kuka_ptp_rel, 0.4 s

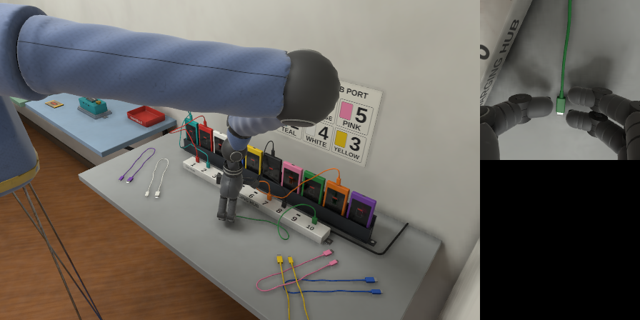R joints 84 48 -121 108 -51 -12 -69, 638 -273 867, 1 11 -99, -82 -57 -7, 15, tips 0 -20 158, 15 18 160, -15 18 160. Torso joints 913. Base. Camera 39 -950 1661, 58 61 -54, 73 -69 1

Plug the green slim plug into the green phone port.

PTP_REL {A1 -0.43, A2 -0.79, A3 -0.34, A4 -0.45, A5 -0.24, A6 -1.16, A7 0.01}
